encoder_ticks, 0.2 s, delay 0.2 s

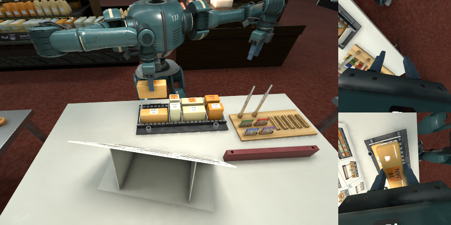R joints 106 41 -94 129 -76 88 13, 321 -119 195, 0 0 -100, -96 27 0, 45. L joints 103 95 -83 122 100 -108 -130, 301 420 231, 0 1 -100, -36 93 1, 49. Torso joints 418. Base. Camera 868 -210 595, -66 20 -73, 31 95 -2
3259,2515,978,3517,1179,3045,2196,45,3223,3128,1107,3441,3187,819,569,49,418,0,0,2048

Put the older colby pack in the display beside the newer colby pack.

3233,2512,961,3526,1147,3028,2201,41,3223,3128,1107,3441,3187,819,569,49,418,0,0,2048
